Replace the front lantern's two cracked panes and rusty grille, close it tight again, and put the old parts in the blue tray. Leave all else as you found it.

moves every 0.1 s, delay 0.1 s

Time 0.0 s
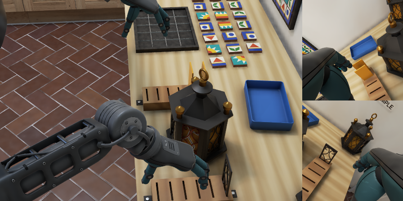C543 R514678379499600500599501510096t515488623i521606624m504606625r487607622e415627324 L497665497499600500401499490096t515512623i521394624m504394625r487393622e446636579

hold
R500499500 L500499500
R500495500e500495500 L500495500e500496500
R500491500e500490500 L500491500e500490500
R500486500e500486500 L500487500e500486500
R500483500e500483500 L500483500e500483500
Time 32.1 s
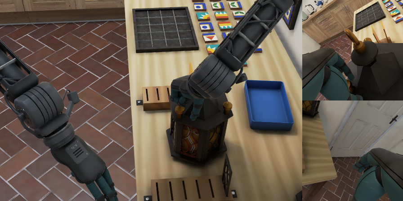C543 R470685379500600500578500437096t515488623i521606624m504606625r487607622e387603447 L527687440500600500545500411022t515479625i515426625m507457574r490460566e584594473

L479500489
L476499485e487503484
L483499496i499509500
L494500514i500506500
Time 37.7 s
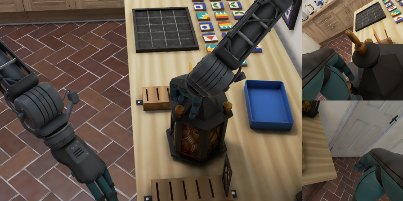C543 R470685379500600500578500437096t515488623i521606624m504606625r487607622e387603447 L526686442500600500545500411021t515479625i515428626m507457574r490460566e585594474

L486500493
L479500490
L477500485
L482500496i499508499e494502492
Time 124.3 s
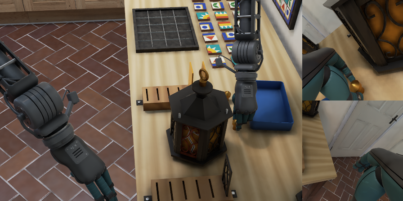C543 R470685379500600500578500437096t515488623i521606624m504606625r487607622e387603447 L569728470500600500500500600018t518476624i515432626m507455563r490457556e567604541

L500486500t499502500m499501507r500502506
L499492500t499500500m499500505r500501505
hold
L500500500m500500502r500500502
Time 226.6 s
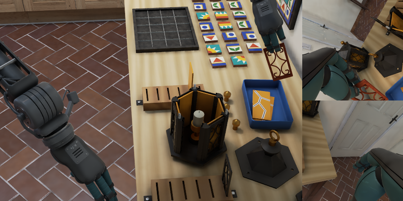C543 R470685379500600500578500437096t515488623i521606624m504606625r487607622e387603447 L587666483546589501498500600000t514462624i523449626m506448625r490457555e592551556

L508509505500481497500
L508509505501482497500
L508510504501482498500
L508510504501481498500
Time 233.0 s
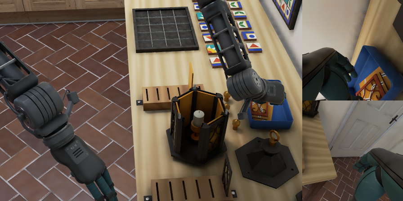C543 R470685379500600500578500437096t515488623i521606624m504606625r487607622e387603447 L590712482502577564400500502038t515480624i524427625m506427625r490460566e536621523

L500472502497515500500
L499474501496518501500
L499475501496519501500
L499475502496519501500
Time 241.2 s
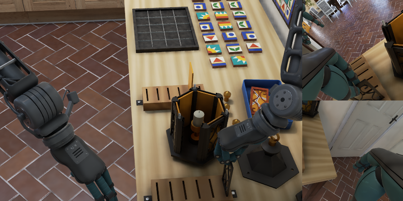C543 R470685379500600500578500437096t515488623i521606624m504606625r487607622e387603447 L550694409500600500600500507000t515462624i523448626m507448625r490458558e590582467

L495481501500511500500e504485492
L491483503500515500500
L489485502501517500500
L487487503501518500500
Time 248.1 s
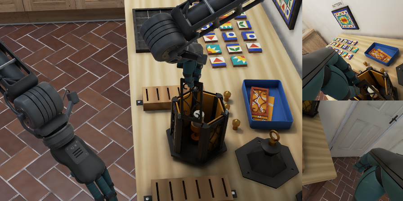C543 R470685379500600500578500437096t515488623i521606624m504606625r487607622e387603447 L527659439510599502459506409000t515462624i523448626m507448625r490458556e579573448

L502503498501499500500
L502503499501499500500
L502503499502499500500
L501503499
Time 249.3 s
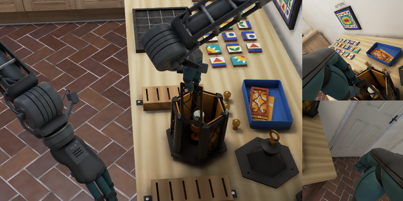C543 R470685379500600500578500437096t515488623i521606624m504606625r487607622e387603447 L527663439511599505461509408000t515462624i523448626m507448625r490458556e578575448

L500503500
hold
hold
hold
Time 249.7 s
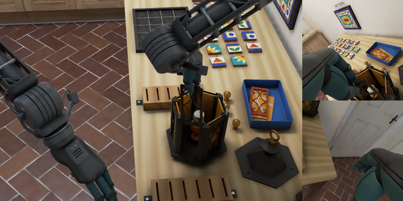C543 R470685379500600500578500437096t515488623i521606624m504606625r487607622e387603447 L527664439511599505461509408000t515462624i523448626m507448625r490458556e577576448

L502502499500500501500
L504504498501500502500
L506506498502500504500
L506508498501500504500
L505511498501500503500
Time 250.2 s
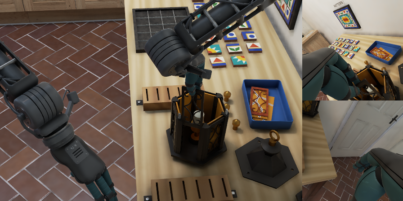C543 R470685379500600500578500437096t515488623i521606624m504606625r487607622e387603447 L528666438507599507461509408000t515462624i523448626m507448625r490458556e578576449

L502514498
L501520499
L500526500e492517505
L500529500e491523509
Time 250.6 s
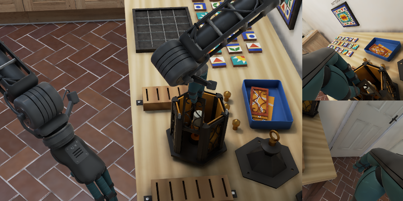C543 R470685379500600500578500437096t515488623i521606624m504606625r487607622e387603447 L530674438505600508461509409000t515462624i523448626m507448625r490458556e576581451

L500530500
L500531500
L500531499e487523510
L500528499e487522511
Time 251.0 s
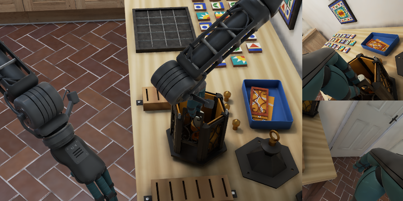C543 R470685379500600500578500437096t515488623i521606624m504606625r487607622e387603447 L530686438505600508461509409000t515462624i523448626m507448625r490458556e572588452

L500524500
L500516499
L500510499
hold
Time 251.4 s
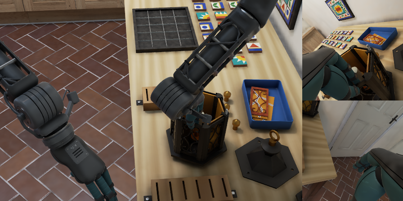C543 R470685379500600500578500437096t515488623i521606624m504606625r487607622e387603447 L530697438505600508460509409000t515461624i523447626m507448625r490458556e567596455

L500501499
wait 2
L500502499t501492497i499504498m499504498
Lt499500500i500501500m500501500
Lt500502500i500498500m500498500
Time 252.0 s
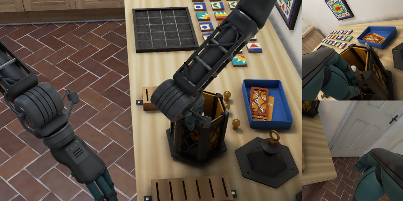C543 R470685379500600500578500437096t515488623i521606624m504606625r487607622e387603447 L530697438505600508460509409000t515461624i523447626m507447625r490458556e566596455

L500500500t500504500i500496500m500496500
L500493500t500511500i501486500m500488499r500501502
L500486500500499500500t500517500i500481499m500481499r500501505
L500481500500497500500t500512500i500486499m500486500r500501505
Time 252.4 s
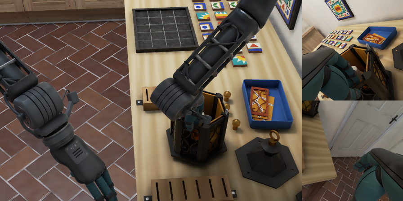C543 R470685379500600500578500437096t515488623i521606624m504606625r487607622e387603447 L530696438505600507460509409016t515469624i524438626m507439625r490458557e567595455

L500481501500494501500r500501506
L501486503500488501500i500499500r500501505
L501492506500483500500
L501496508500481500500r500500502
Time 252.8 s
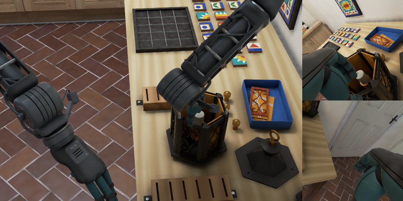C543 R470685379500600500578500437096t515488623i521606624m504606625r487607622e387603447 L530688439503600508477508403035t515478624i524428625m507428625r490460565e574593459

L501497508500481500500
L501497508500481500500r500500501
L501498508500481501500e513499514
L501498508500481501500
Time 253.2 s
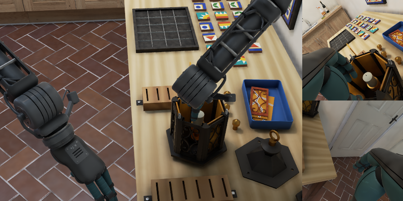C543 R470685379500600500578500437096t515488623i521606624m504606625r487607622e387603447 L530687443501600508505508400035t515478624i524428625m507428625r490460566e579593465

L501498508500481500500
L501499509500481500500
L501499509499481500500
L501499508499481500500
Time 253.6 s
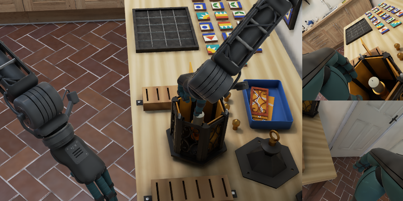C543 R470685379500600500578500437096t515488623i521606624m504606625r487607622e387603447 L530687446499600508530508405035t515478624i524428625m507428625r490460566e583593471

L501499508500481501500
L501499509500481501500
L501499509500481500500
L501499509500481500500
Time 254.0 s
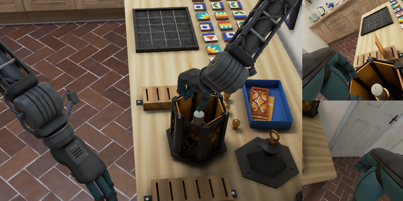C543 R470685379500600500578500437096t515488623i521606624m504606625r487607622e387603447 L530686450497600507556507417035t515478624i524428625m507428625r490460566e588594481

L501499508499481500500
L501499509499481500500e510495523
L501500509500481500500
L501500508500481500500
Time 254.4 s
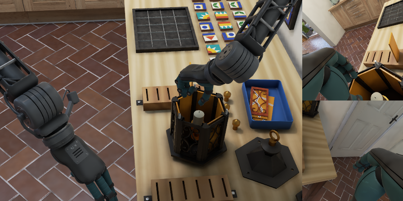C543 R470685379500600500578500437096t515488623i521606624m504606625r487607622e387603447 L531686453496600505577507437035t515478624i524428625m507428625r490460566e592592492

L500499509500481500500
L501499509500481500500
L501500509500481500500
L501500509499481500500
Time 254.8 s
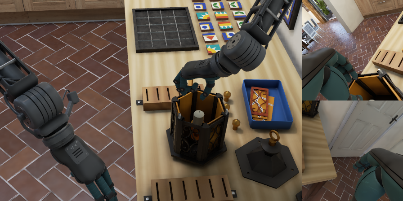C543 R470685379500600500578500437096t515488623i521606624m504606625r487607622e387603447 L531685457495600504592506461035t515478624i524428625m507428625r490460566e595591503

L501499509499481500500
L501499509500481500500
L501500508500481500500
L500500509500482500500
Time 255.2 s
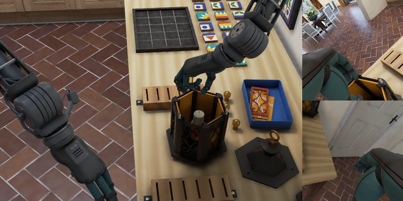C543 R470685379500600500578500437096t515488623i521606624m504606625r487607622e387603447 L531685461494600502600506493035t515478624i524428625m507428625r490460566e596587517

L501499509499482500500
L500499508499481500500
L500500509500481500500e500490519
L501500509500481500500
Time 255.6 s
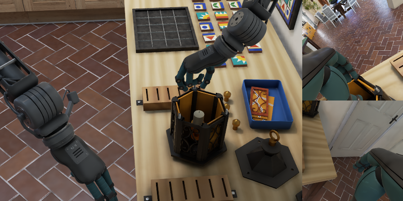C543 R470685379500600500578500437096t515488623i521606624m504606625r487607622e387603447 L531685464495600500598505518035t515478624i524428625m507428625r490460566e596585525

L501499509500481500500
L500500509500481500500
L500500508500481500500
L501500508500481500500
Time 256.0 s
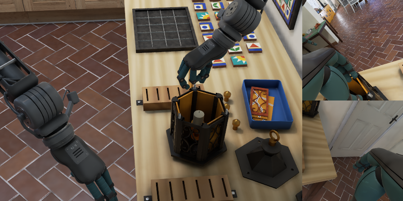C543 R470685379500600500578500437096t515488623i521606624m504606625r487607622e387603447 L531685468495600499589505545035t515478624i524428625m507428625r490460566e595581533

L500499509500481500500
L500499509500481500500
L500500509500481500500
L500500509500481500500
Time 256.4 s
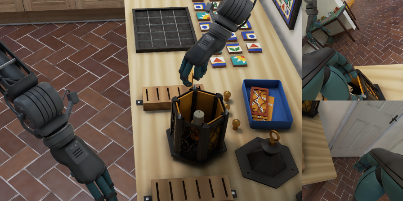C543 R470685379500600500578500437096t515488623i521606624m504606625r487607622e387603447 L532684472496600498573505568035t515478624i524428625m507428625r490460566e592579542

L500500509500481499500e480500528
L501500509500480499500e478500527
L501500509500480500500e477499527
L501500509500481500500e474499527
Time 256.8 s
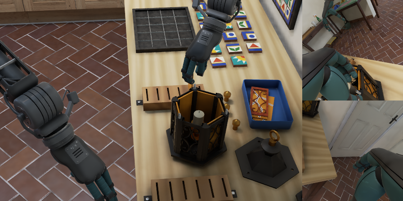C543 R470685379500600500578500437096t515488623i521606624m504606625r487607622e387603447 L532684476497600497550504586035t515478624i524428625m507428625r490460566e583578553

L500500509500481500500e470500526
L500500509500480500500
L501500509500480499500
L501500510501481499500e459500524
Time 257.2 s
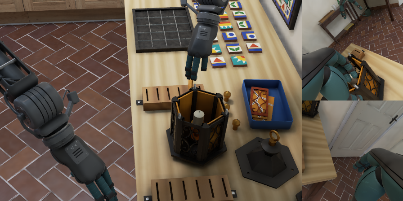C543 R470685379500600500578500437096t515488623i521606624m504606625r487607622e387603447 L532684479498600496524504597035t515478624i524428625m507428625r490460566e571578564

L501500510501481500500e458499521
L501500509500481500500e452499520
L500501509500481500500e447499518
L500500509501481499500e444498514
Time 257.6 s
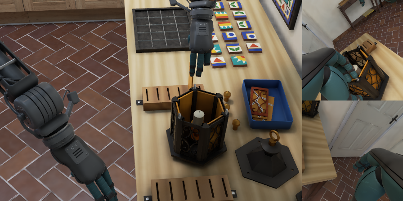C543 R470685379500600500578500437096t515488623i521606624m504606625r487607622e387603447 L532684483499600497495503600035t515478624i524428625m507428625r490460566e552578574

L500500509501480499500e443497510
L500500509500481500500e448496505
L500501509500481500500e470497502
L501500508500481500500e491498501
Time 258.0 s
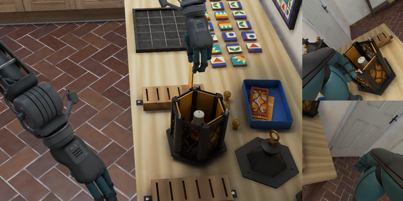C543 R469685379500600500578500437096t515488623i521606624m504606625r487607622e387603447 L532684487500600497467502594035t515478624i524428625m507428625r490460566e529576578

L501499507500481500500e499499501
L500499508500481500500e499499500
L500500508500481500500e496501499
L501501508500481500500e493502499
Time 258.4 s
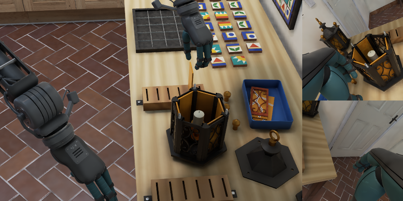C543 R470685379500600500578500437096t515488623i521606624m504606625r487607622e387603447 L533684491501600498438502579035t515478624i524428625m507428625r490460566e526576579

L500501508501481500500e491503498
L500500509501481500500e490502498
L500501508500481500500e488503498
L500501509500481500500e487503497
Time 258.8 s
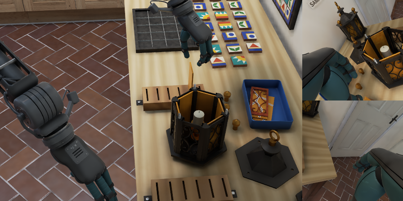C543 R470685379500600500578500437096t515488623i521606624m504606625r487607622e387603447 L533684494501600498421502561035t515478624i524428625m507428625r490460566e523576578

L500501508500481501500e487503497
L500501508501481501500e494505497
L501501508501481500500e503508497
L501501508500481500500e508509496
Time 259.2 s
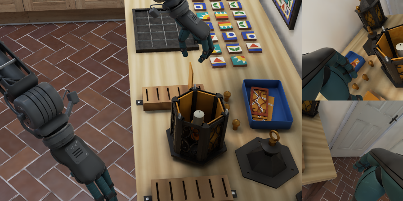C543 R470685379500600500578500437096t515488623i521606624m504606625r487607622e387603447 L533684498501600499407501536035t515478624i524428625m507428625r490460566e519578577

L501502508500481500500e509510496
L500503508500481500500e509511495
L500503507500481501500e509512494
L500504505500483501500e507511494
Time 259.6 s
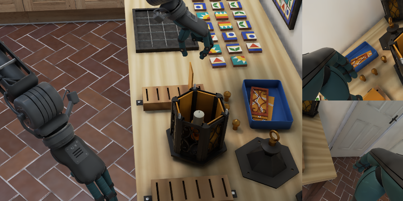C543 R470685379500600500578500437096t515488623i521606624m504606625r487607622e387603447 L533685501501600499400501507035t515478624i524428625m507428625r490460566e522582575

L501504503501487500500e505510494
L500503502501493500500e503506496
hold
hold
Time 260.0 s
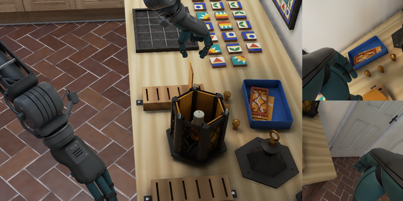C543 R470685379500600500578500437096t515488623i521606624m504606625r487607622e387603447 L533687503501600500400501491035t515478624i524428625m507428625r490460566e525586573

L500500500500500500500
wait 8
L500508499t500496500i500505500m500505500
L499516497
L499523497t500496500i500505500m500505500
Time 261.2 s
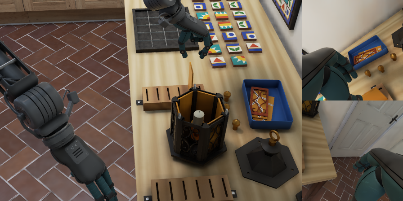C543 R470685379500600500578500437096t515488623i521606624m504606625r487607622e387603447 L534688503501600500400501491034t515478624i524429625m507429625r490460566e524587572

L499527498t500497500i500505500m500505500
L500525499t500497500i500505500m500505500
L499520498t500497500i500505500m500505500
L500511500t500496500i500505500m500505500
